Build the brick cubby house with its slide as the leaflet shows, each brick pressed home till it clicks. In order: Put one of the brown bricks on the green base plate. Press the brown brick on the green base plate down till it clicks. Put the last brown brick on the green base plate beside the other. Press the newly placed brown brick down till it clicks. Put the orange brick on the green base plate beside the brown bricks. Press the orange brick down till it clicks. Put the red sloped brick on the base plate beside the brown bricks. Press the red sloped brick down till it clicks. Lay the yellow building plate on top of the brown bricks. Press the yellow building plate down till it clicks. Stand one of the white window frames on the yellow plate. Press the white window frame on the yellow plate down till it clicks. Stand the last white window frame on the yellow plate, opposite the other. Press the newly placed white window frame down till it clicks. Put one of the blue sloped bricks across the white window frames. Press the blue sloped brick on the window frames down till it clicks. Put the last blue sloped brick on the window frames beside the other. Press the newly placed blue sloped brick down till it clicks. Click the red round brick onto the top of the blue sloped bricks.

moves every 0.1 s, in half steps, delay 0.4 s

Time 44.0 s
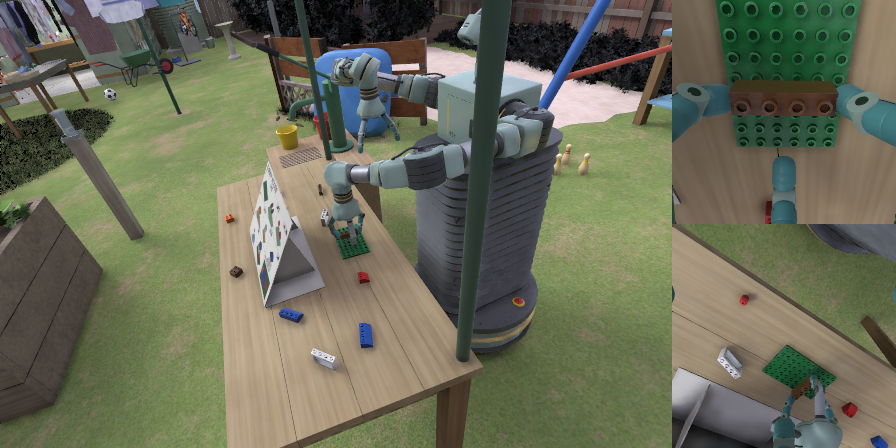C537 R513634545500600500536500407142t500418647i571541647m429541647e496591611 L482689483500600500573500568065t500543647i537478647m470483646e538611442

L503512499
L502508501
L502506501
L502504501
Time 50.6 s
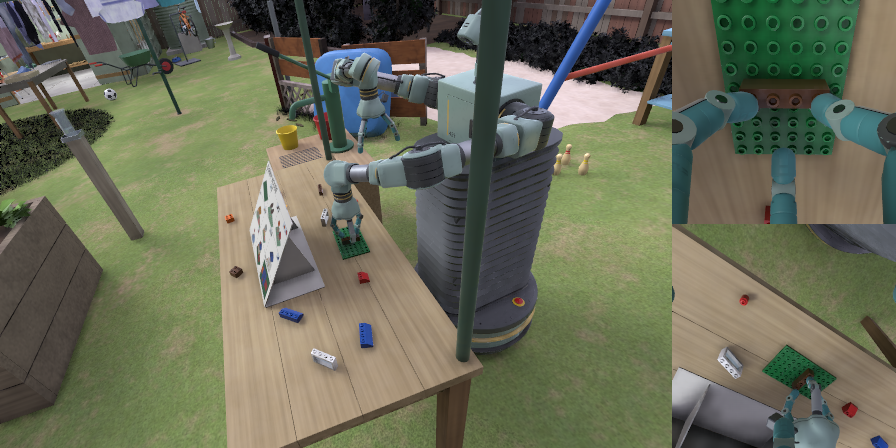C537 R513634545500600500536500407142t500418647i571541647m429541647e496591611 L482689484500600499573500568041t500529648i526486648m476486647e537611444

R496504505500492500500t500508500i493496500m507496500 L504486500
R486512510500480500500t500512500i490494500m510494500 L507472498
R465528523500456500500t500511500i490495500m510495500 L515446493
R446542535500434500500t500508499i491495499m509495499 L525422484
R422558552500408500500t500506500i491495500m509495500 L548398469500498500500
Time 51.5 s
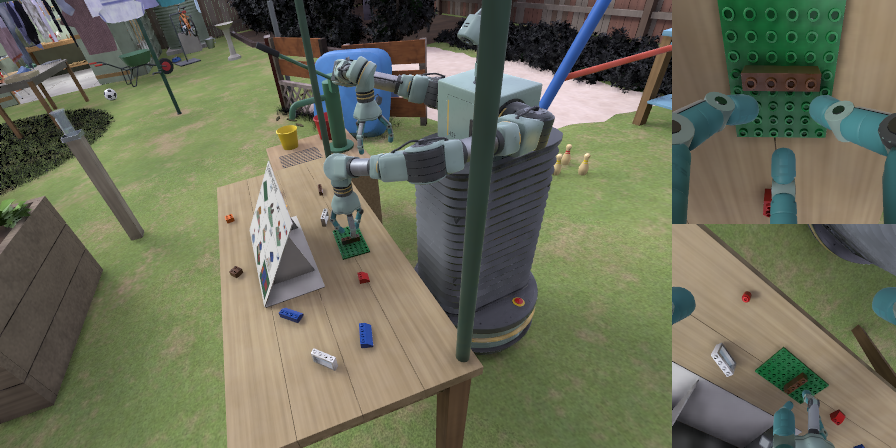C537 R509637547500600500551500414120t500432647i558534647m442534647e497593615 L483682483500600499573500568040t500528647i524486647m476486647e538606442

R389592573499362502500t500508500i497498500m503498500 L624406421501496498500
R389596571501362503500t500502500i491495499m509495499 L629414419501496498500
R392600570501364503500t500499500i499499500m501499500 L632420418501496498500
R395604569501364503500t500502500 L635426416501496498500
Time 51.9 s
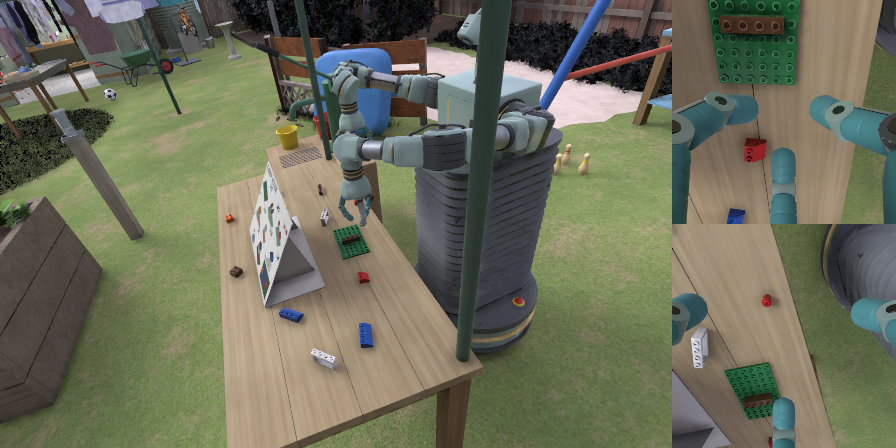C537 R494649557501600500590499457098t500439647i548528647m452528647e500598626 L495665476499600499572501570040t500528647i524486647m476486647e548594431

R397602568499366502500 L635432415501496498500
R406594562499376502500i501501500 L636436413501496498500
R417580554499392502500 L638440413501494498500
R437560542499416502500 L639442412
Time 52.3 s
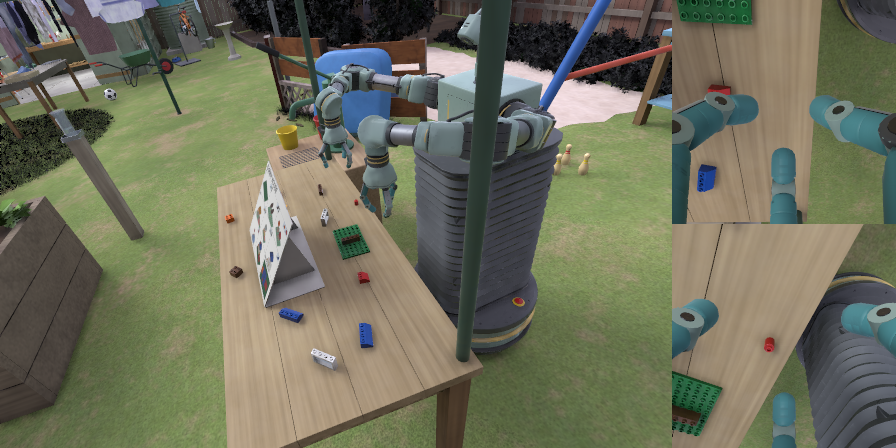C537 R477663568501600500597499525087t500445647i543525646m457525646e503603633 L513651464499600500570501571040t500528647i524486647m476486647e566585417

R457540529499442502500 L640442412498496499500
R477520517499466502500 L639442412498496499500
R491508507 L637444415
L624448423501496498500
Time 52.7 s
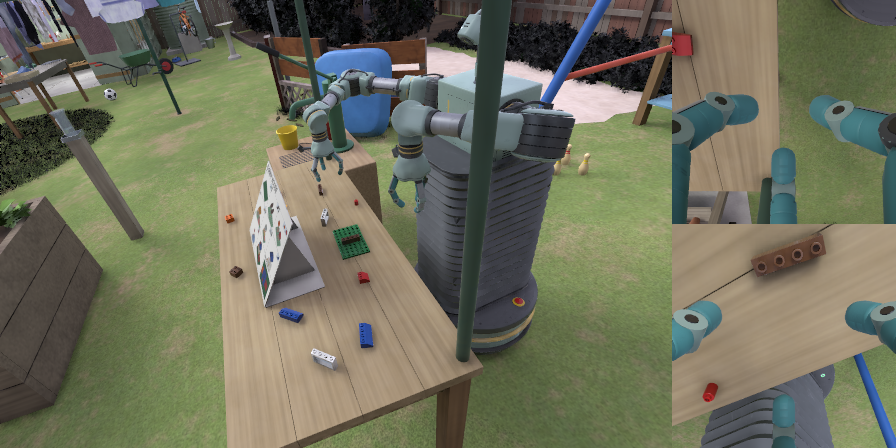C537 R462678577501600500561499579089t500447647i545526647m455526647e503609634 L533641451499600500569500573040t500528647i524486647m476486647e588582406

L608456434501496498500
L581464450
L556474466
L531482480
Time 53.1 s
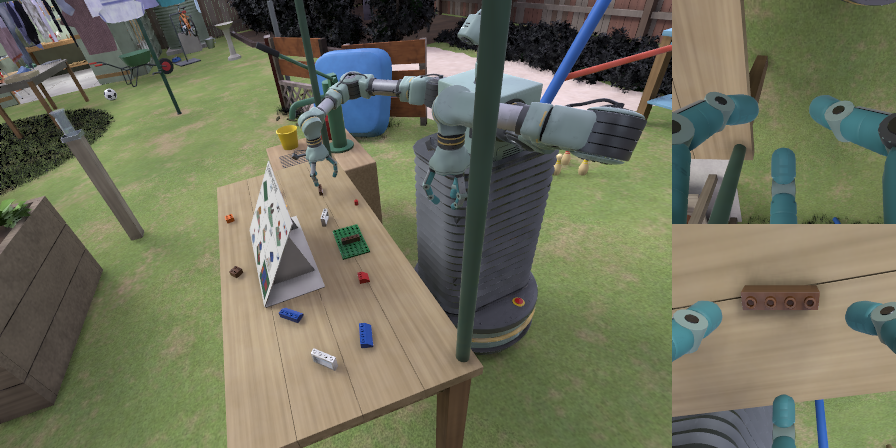C537 R456684581500600500540500592089t500447647i545526647m455526647e502611633 L553633438499600500567501574040t500528647i524486647m476486647e612584400

L516490491
hold
hold
hold
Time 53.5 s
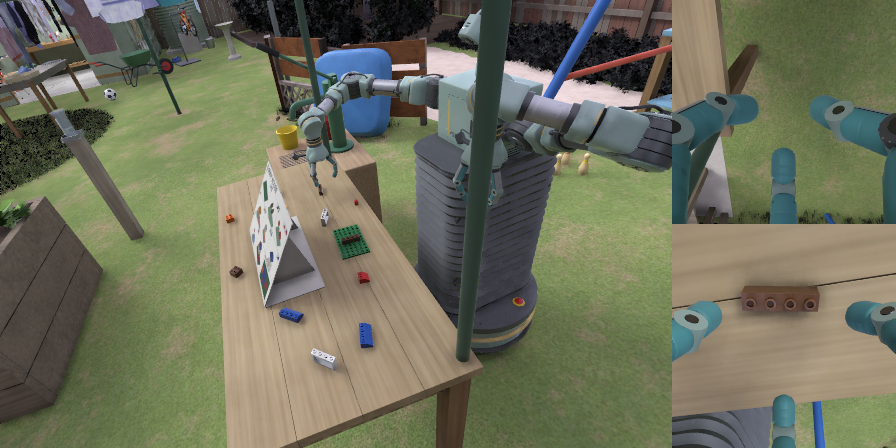C537 R456684581500600500539500592089t500447647i545526647m455526647e502611633 L568627429499600500566500575040t500528647i524486647m476486647e628589398

hold
hold
hold
R504494501
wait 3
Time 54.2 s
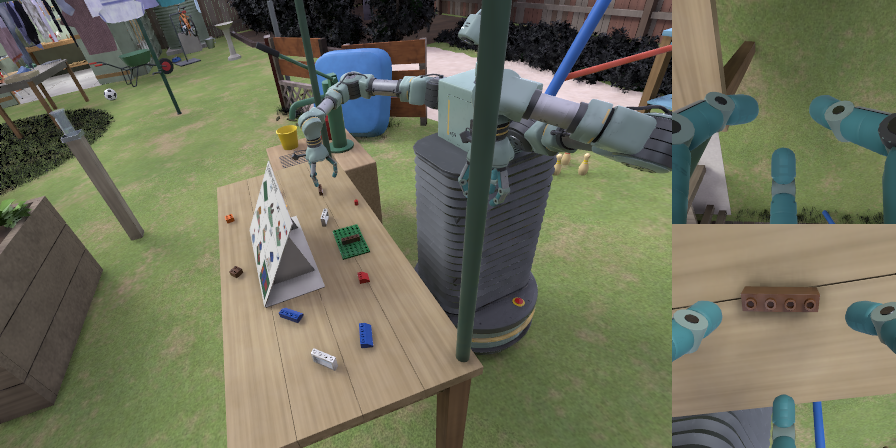C537 R456684581500600500539500592089t500447647i545526647m455526647e502611633 L570626428500600500566500575040t500528647i524486647m476486647e629589398

hold
R504508500
R507520498
R510536497
R508546497502502501500
R507548498
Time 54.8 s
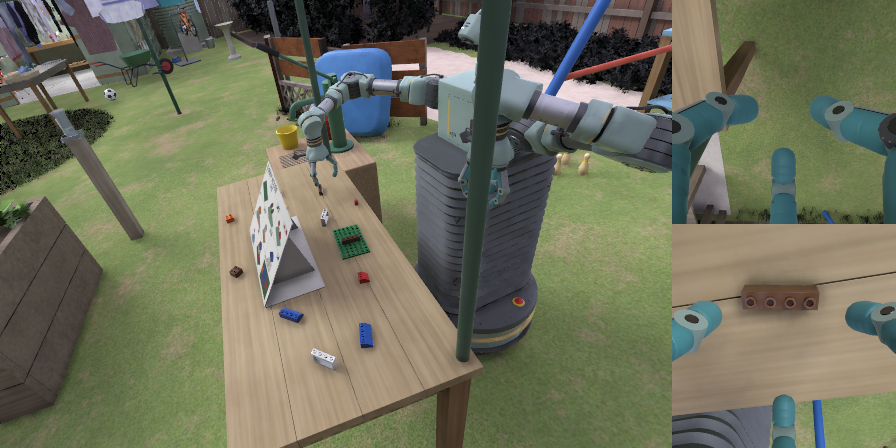C537 R456683581500600500539500592089t500447647i545526647m455526647e502610633 L569626428500600500566500575040t500528647i524486647m476486647e629589398

R504546500
R503538499
R502528501
R502518501
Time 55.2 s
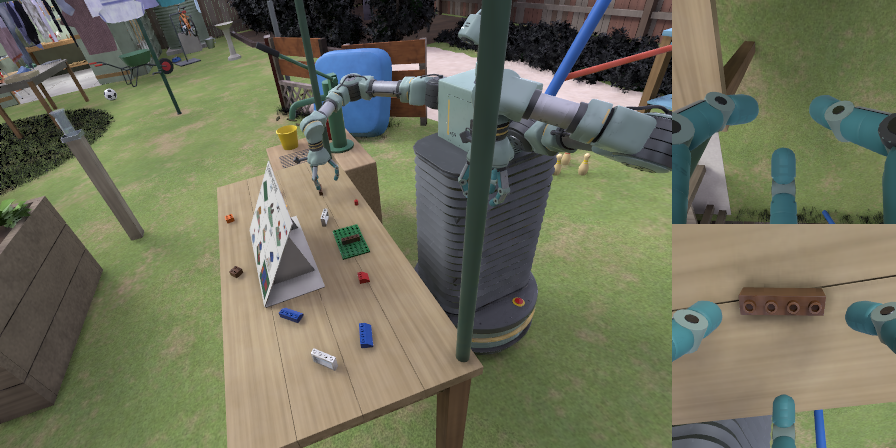C537 R457689580500600500539500592089t500447647i545526647m455526647e502613633 L570626428500600500566500575040t500528647i524486647m476486647e629589398

R502510501
hold
hold
hold
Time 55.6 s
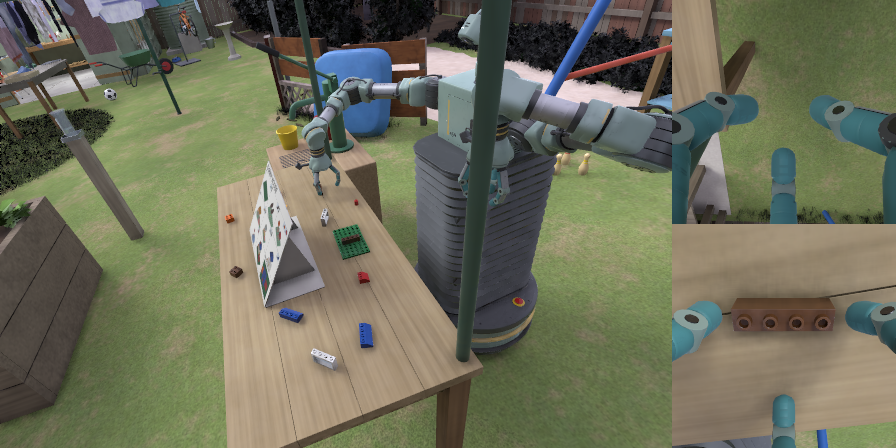C537 R457695580500600501540499592089t500447647i545526647m455526647e501616632 L569626428500600500566500575040t500528647i524486647m476486647e629589398

Rt500504500i497498500m503498500
Rt500512500i490494500m510494500
Rt500512500i490494500m510494500
Rt500502500i497498500m503498500
Rt500503499i495496499m505498499
hold
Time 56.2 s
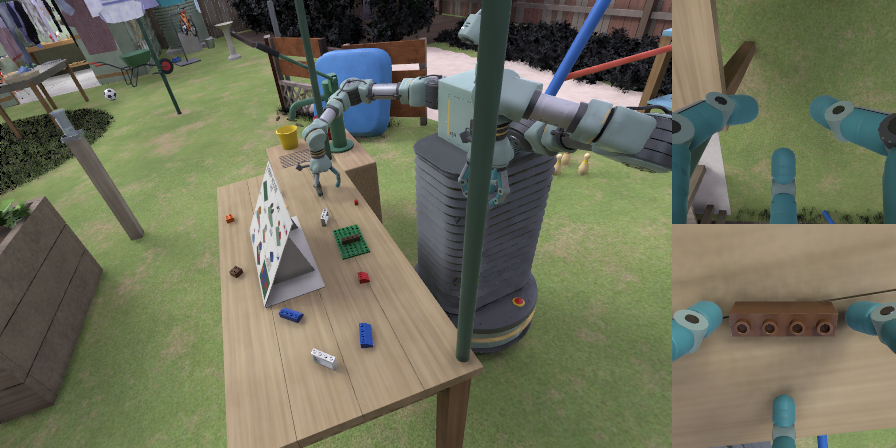C537 R457696580500600501540499592088t500448647i545526647m455526647e501617632 L569626428500600500566500575040t500528647i524486647m476486647e629589398

Rt500506499i494495499m505497499
Rt500506499i494495499m504498499
hold
Ri495494499
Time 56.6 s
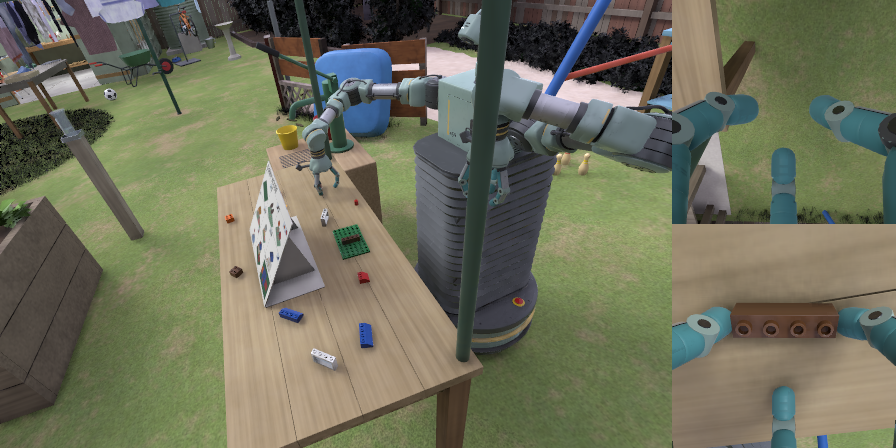C537 R457696580500600501540499592072t500456647i538523647m463521647e501617632 L569626428500600500566500575040t500528647i524486647m476486647e629589398

Ri495493499
hold
hold
R502496501
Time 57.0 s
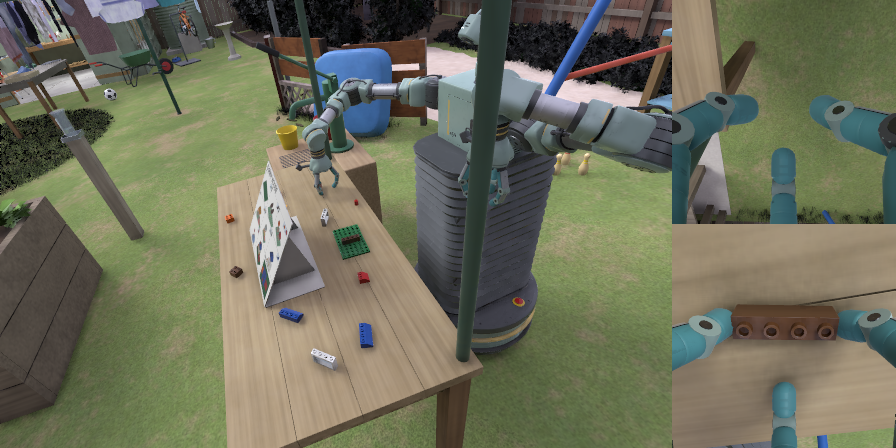C537 R457696580500600501540499592066t500457646i537523647m469518645e501617632 L569626428500600500566500575040t500528647i524486647m476486647e629589398

R502494501
R503488499
R503480497498498499500
R506466489498492499500
R509452476498484499500e494468487
R517438444499462502500e484460468
R525430413499440502500i496492499
R533432384499422502500
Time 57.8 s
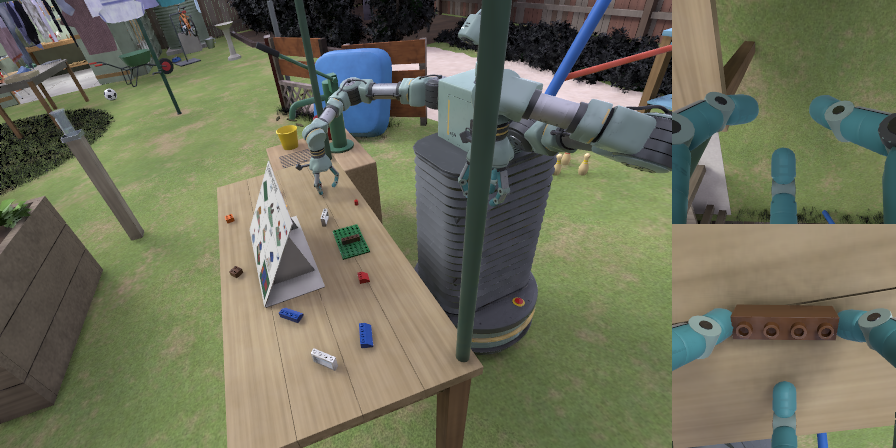C537 R457695580500600501540499592066t500457646i537523647m469518645e501616632 L569626428500600500566500575040t500528647i524486647m476486647e629589398

R539442365500412500500
R540454355500410500500
R542466349498408499500
R542476349498408499500
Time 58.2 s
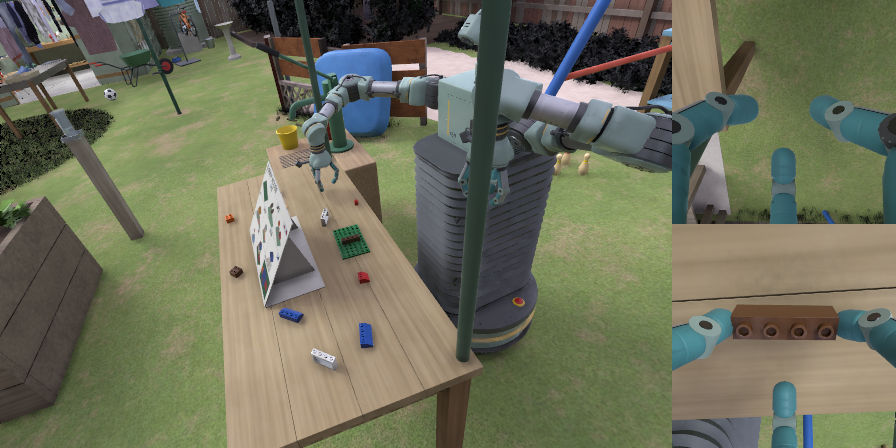C537 R459687574500600500526500597066t500457646i537523647m469518645e500611629 L570626428500600500566500575040t500528647i524486647m476486647e629589398

R543486347497406501500
R543494347497406501500
R545502348497406501500
R544514350497408501500
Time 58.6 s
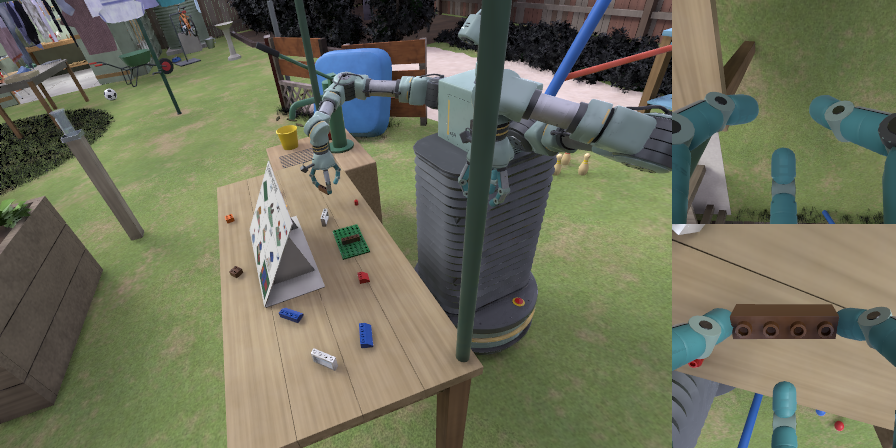C537 R465680553500600500480500598066t500457646i537522647m469518645e494606616 L569626428500600500566500575040t500528647i524486647m476486647e629589398

R542524356499412502500
R537536375499420502500
R530542398497430501500
R522542431497448501500
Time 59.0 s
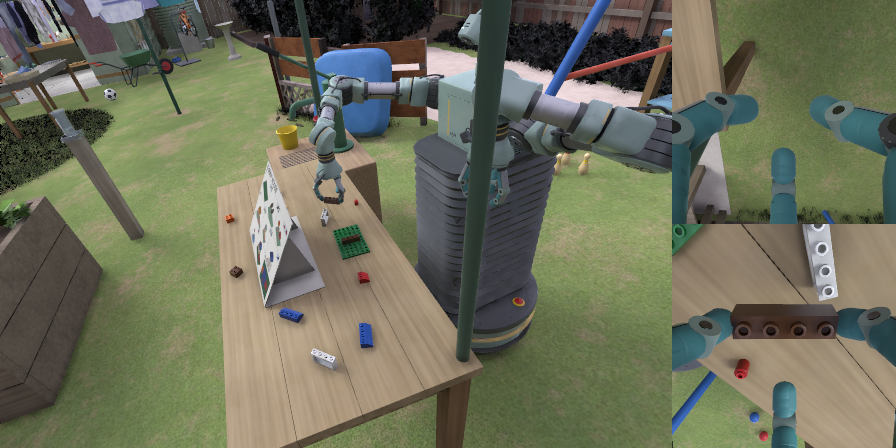C537 R471678530500600499436501577066t500457646i537522647m469518645e490604597 L570627428500600500566500575040t500528647i524486647m476486647e629589398

R513536460497464501500
R506522483497478501500
hold
hold
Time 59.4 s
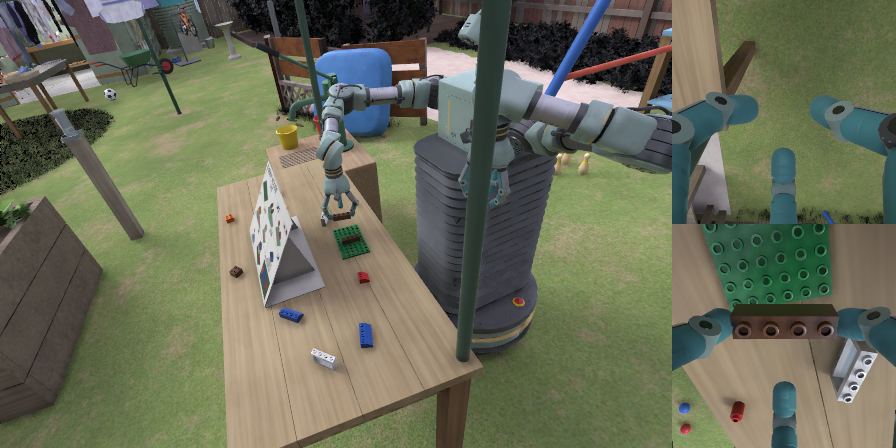C537 R476683509500600499410500543066t500457646i537522647m469518645e490606577 L570627428500600500566500575040t500528647i524486647m476486647e629589398

hold
hold
hold
hold
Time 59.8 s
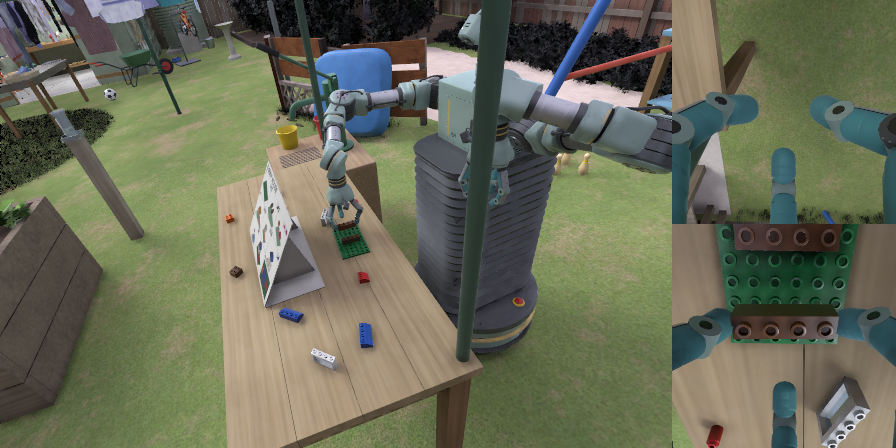C537 R478688504500600498404500528066t500457646i537522647m469518645e490609572 L570626428500600500566500575040t500528647i524486647m476486647e629589398

hold
R500498504
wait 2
R499502504500502500500
R499506504500504500500
R499512504500506500500
R500516504
R500518504
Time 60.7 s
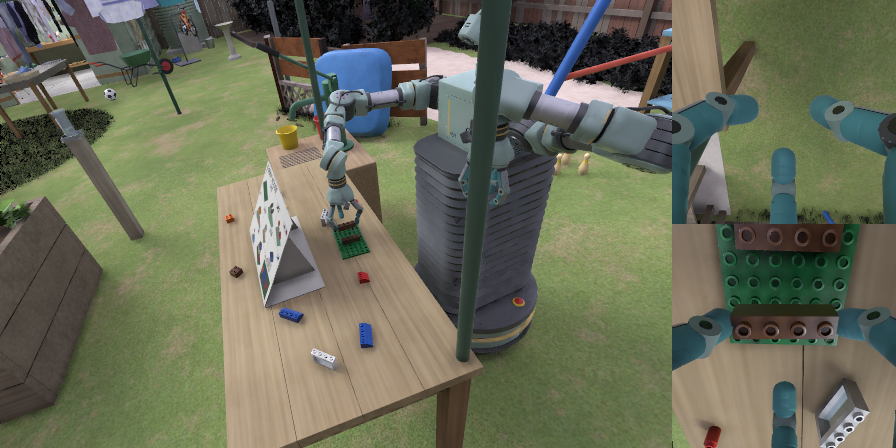C537 R478688504500600498404500527066t500457646i537522647m469518645e490609573 L570627428500600500566500575040t500528647i524486647m476486647e629589398

R501518503
R501516503
R501512503
R501508503
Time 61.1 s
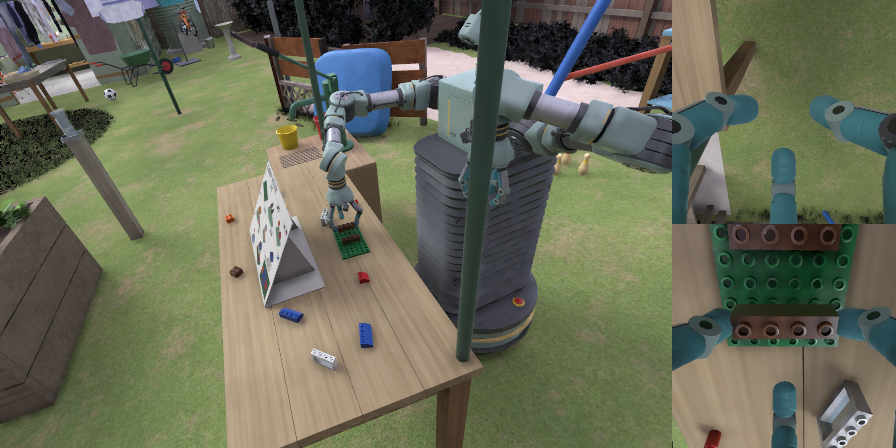C537 R477690504500600498404500529066t500457646i537522647m469518645e490610573 L570627428500600500566500575040t500528647i524486647m476486647e629589398

R501506503
hold
R502504501
hold
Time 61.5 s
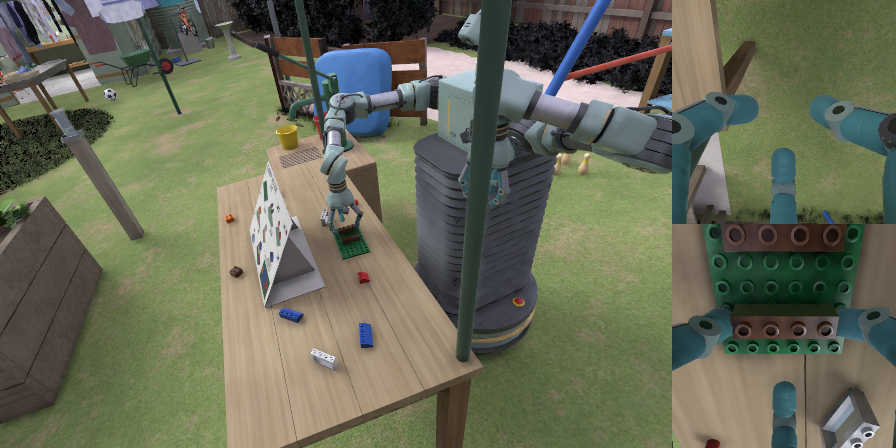C537 R477693505500600498404500530066t500457646i537522647m469518645e490612572 L570627428500600500566500575040t500528647i524486647m476486647e629589398

hold
hold
R502498501
hold
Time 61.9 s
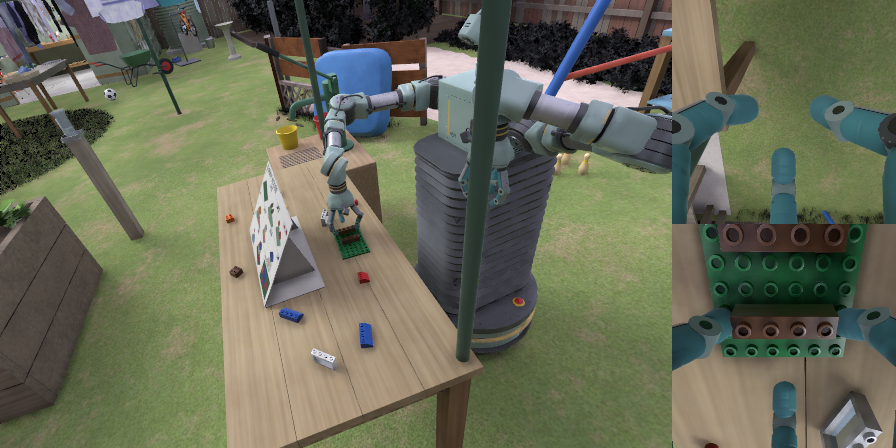C537 R477694505500600498404500530066t500457646i537522647m469518645e490613572 L570626428500600500566500575040t500528647i524486647m476486647e629589398

hold
R504498501
R504500501
hold
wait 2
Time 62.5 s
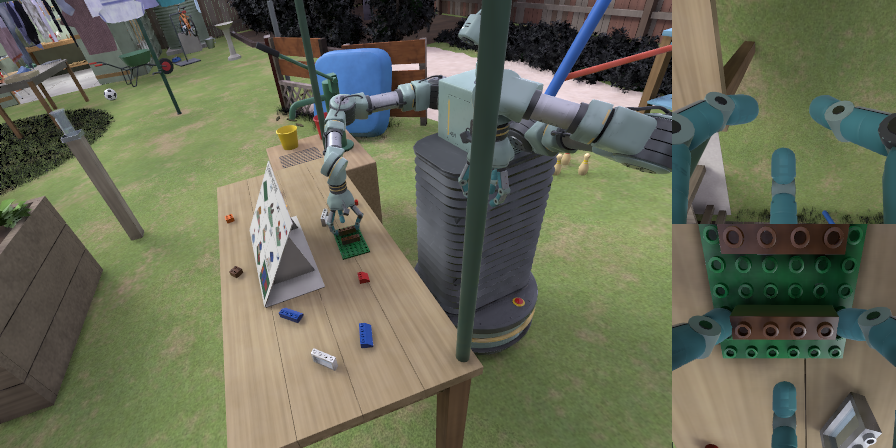C537 R477694504500600498404500530066t500457646i537522647m469518645e490613572 L570627428500600500566500575040t500528647i524486647m476486647e629589398

Rt500503500i498497500
Rt500499500i499500500
Rt500498500i501501500m499501500
Rt500497500i502501500m497502500
Rt500496500i504501500m496502500
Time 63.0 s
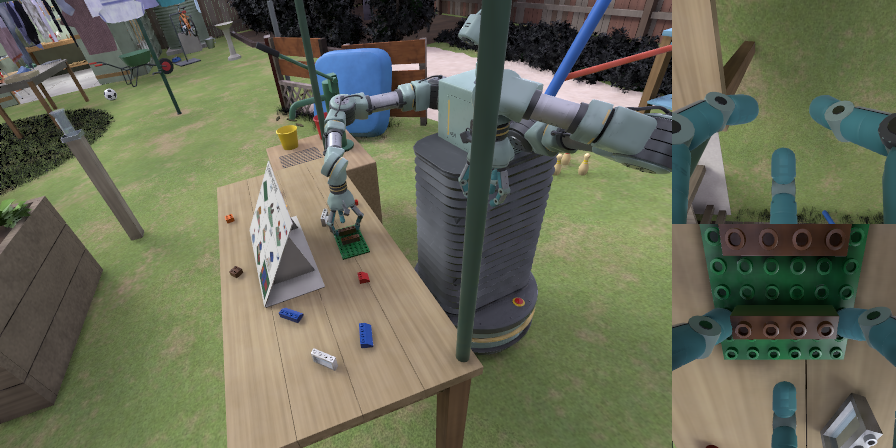C537 R478694504500600498404500530066t500457646i538522647m469518645e490613572 L570627428500600500566500575040t500528647i524486647m476486647e629589398

Rt500495500i505502500m491505501
Rt500497500i503501500m492504501
Rm493503501
Rm496502500
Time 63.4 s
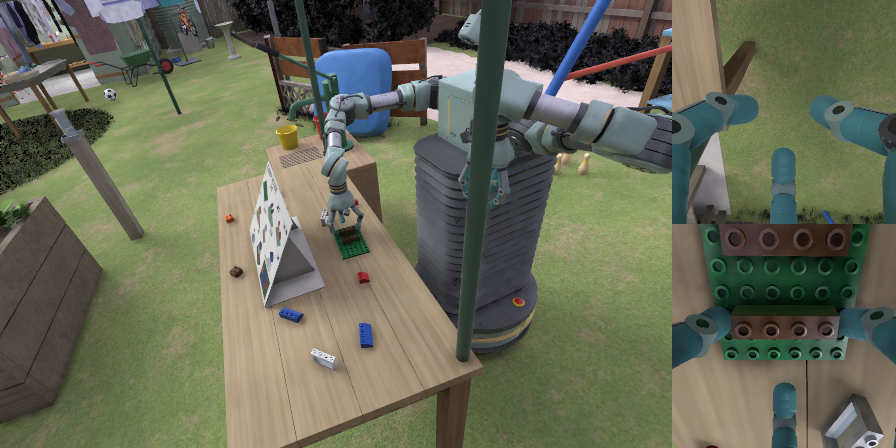C537 R478694504500600498404500530070t500454646i539524647m467520645e490613572 L570627428500600500566500575040t500528647i524486647m476486647e629589398

Rm498501500
R501492503
R501484503502500501500
R501476503
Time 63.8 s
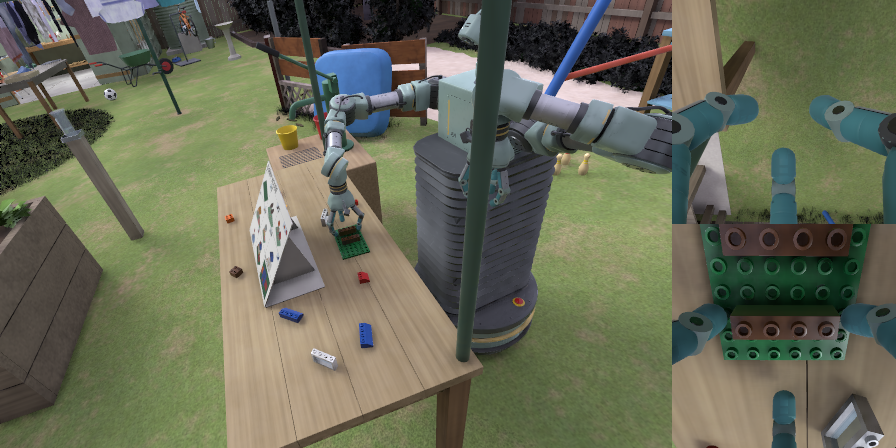C537 R478694504500600498404500530082t500451646i543525647m458524646e490613572 L570627428500600500566500575040t500528647i524486647m476486647e629589398

R501470503
R501470503503500499500
R500472504
R500480504503500499500
hold
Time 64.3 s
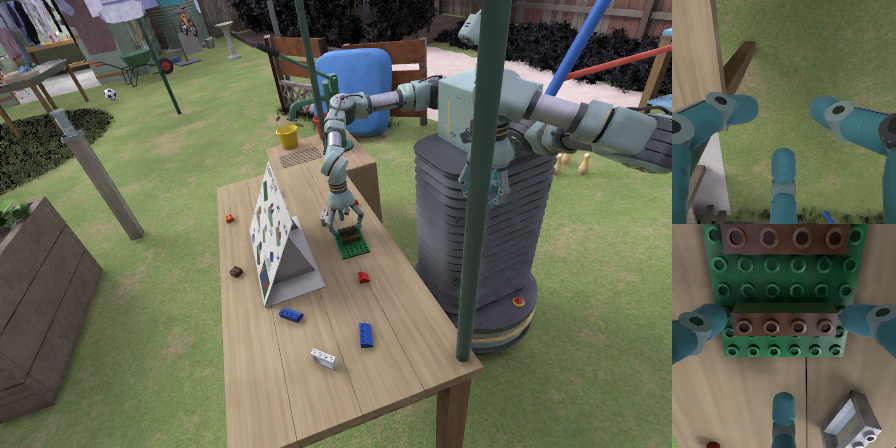C537 R478693504500600498405500530082t500451646i543525647m458524646e490612572 L570627428500600500566500575040t500528647i524486647m476486647e629589398

hold
hold
hold
R502496501t500508500i493496500m507496500
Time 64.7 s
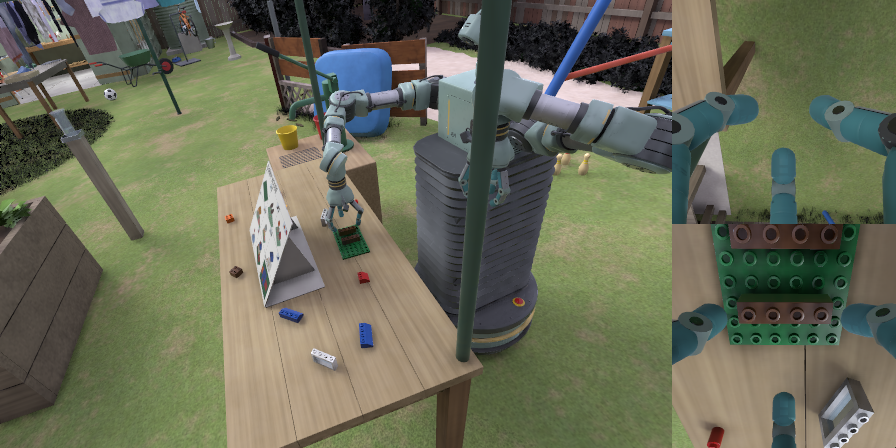C537 R478689505500600500404500530082t500451646i543525647m458524646e490609571 L570627428500600500566500575040t500528647i524486647m476486647e629589398

R503496499t500512500i490494500m511494500
R501496496t500512500i490494500m510494500
R502498494t500512500i490494500m510494500
R502498494i492495500m507496500
R504498495t500501500i498499500m502499500
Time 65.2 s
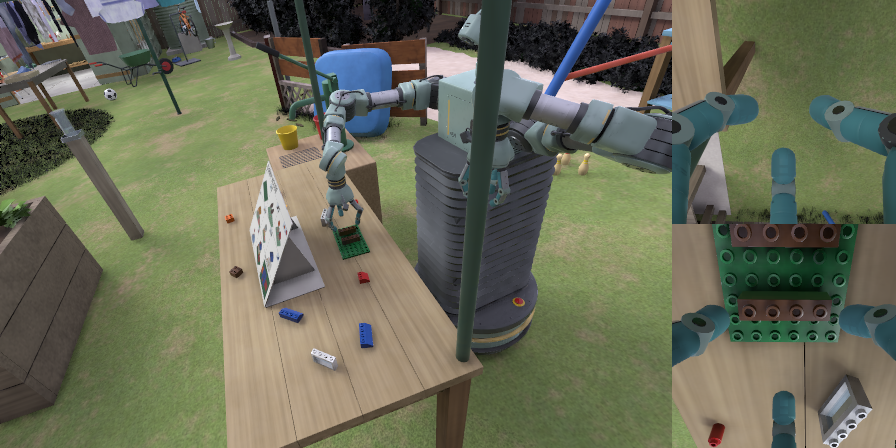C537 R478688505500600500404500530075t500455647i539523647m461523646e490609571 L570627428500600500566500575040t500528647i524486647m476486647e629589398

R504498495t500503500i497498500m502499500
Rt500501500
R501498496
Rt500501500
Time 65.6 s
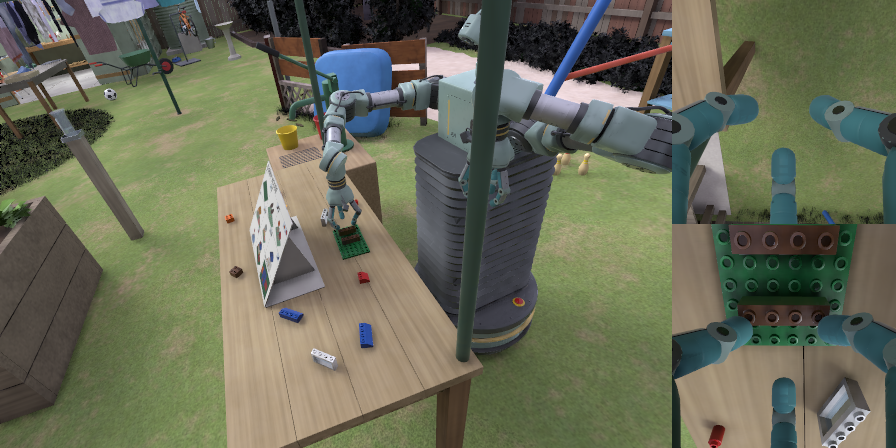C537 R478688503500600500404500530048t500469647i528516647m472516646e490609570 L570627428500600500566500575040t500528647i524486647m476486647e629589398

R502502501i498499500m501499500
R501506503t500503500m503499500
R501512503t500501500m501499500
R501514503t500501500i498499500m501499500
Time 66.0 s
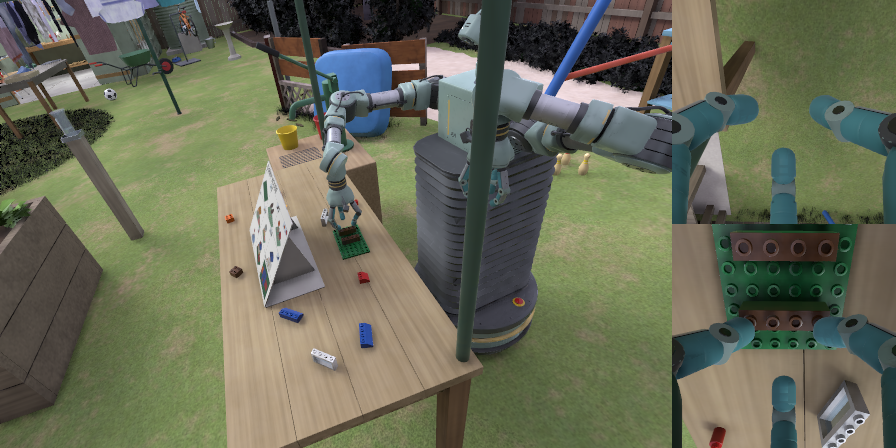C537 R478688503500600500405500530045t500470647i526515647m473516646e491609569 L570627428500600500566500575040t500528647i524486647m476486647e629589398

R501514503t500501500m501499500
R503518503i499499500
R501522503
R500524504m501500500
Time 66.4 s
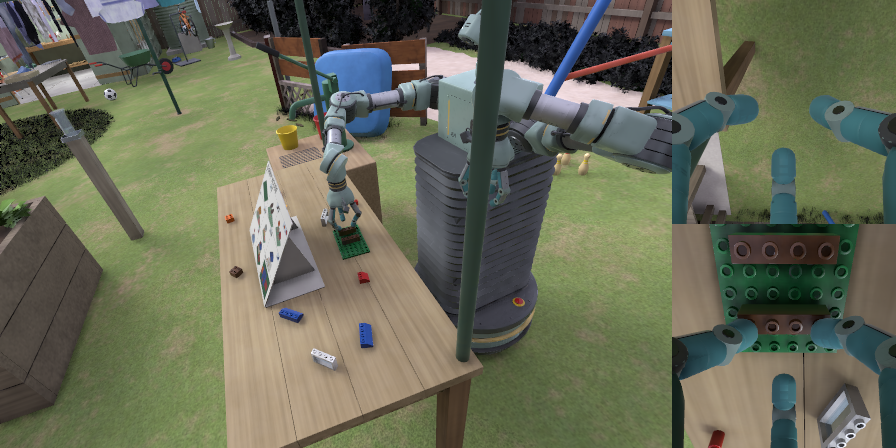C537 R478689502500600500404500530041t500472646i524514647m475515646e491610569 L570626428500600500566500575040t500528647i524486647m476486647e629589398

hold
hold
hold
R500516504
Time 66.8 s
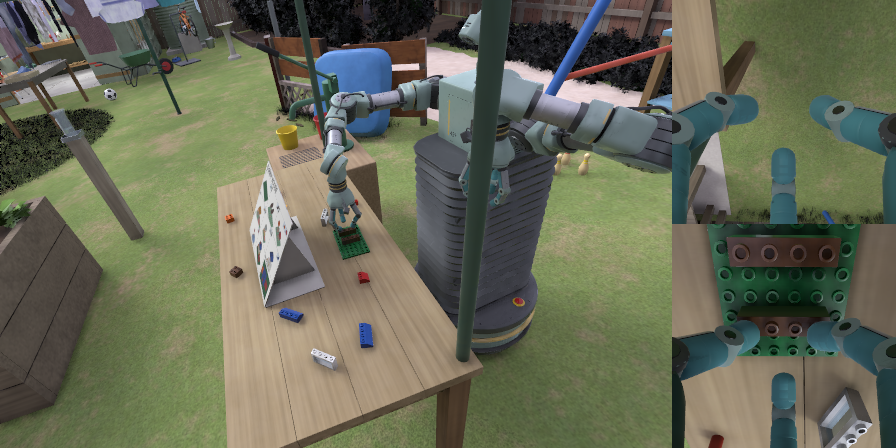C537 R478690502500600499405500530038t500473646i522513646m476514646e490611569 L570626428500600500566500575040t500528647i524486647m476486647e629589398

R501512503
R501508503
R501504503
R501500503
R503496503
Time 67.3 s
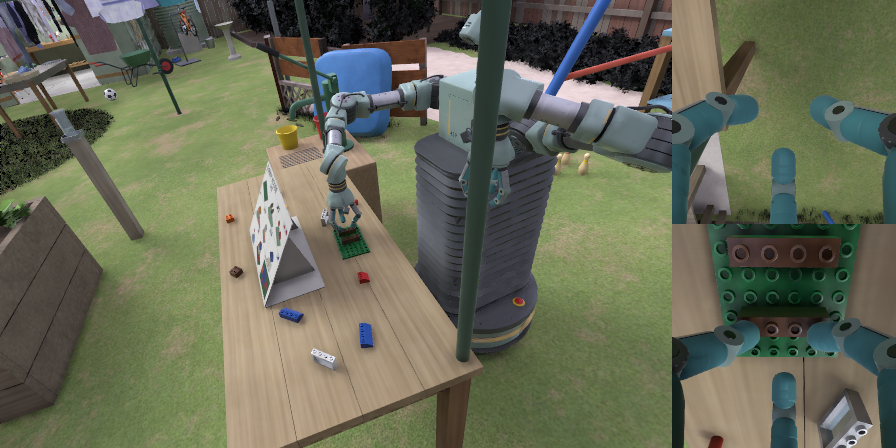C537 R478690502500600499404501530037t500473646i522513645m476514646e490611569 L570626428500600500566500575040t500528647i524486647m476486647e629589398

R503492503
R503486503t500501500
R501482503
R501478503t500499500i502501500
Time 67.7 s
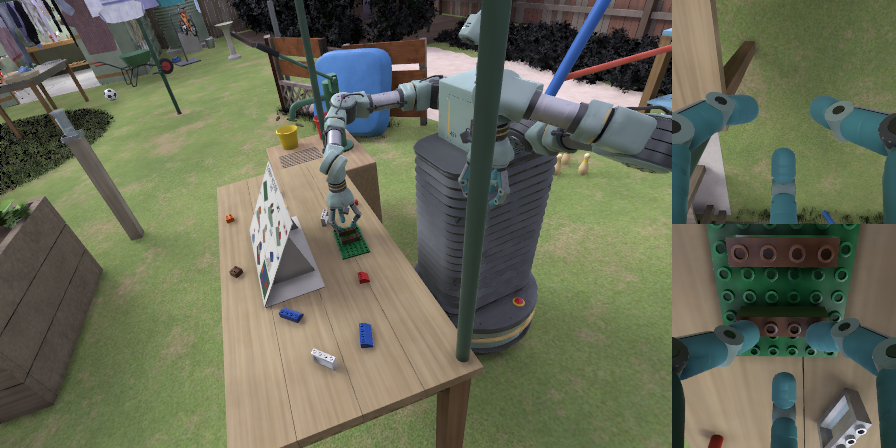C537 R478690502500600500404501530037t500473646i522513646m476514646e490611569 L570627428500600500566500575040t500528647i524486647m476486647e629589398

hold
R501488503
hold
hold
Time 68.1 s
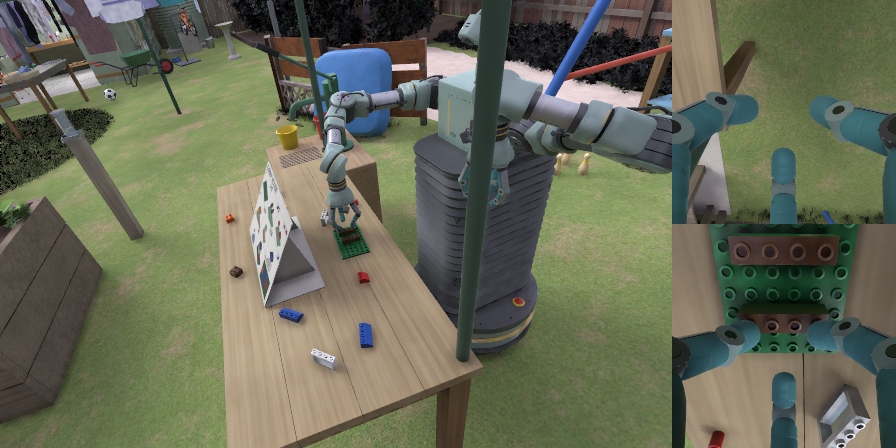C537 R478689502500600500404500530038t500474646i523513646m476514646e491610569 L570627428500600500566500575040t500528647i524486647m476486647e629589398

hold
hold
R502492501e500496496 L501492503e496494499
R502480501e500486496 L501480503e496482499
R502464501e500470496 L501464503e496468499
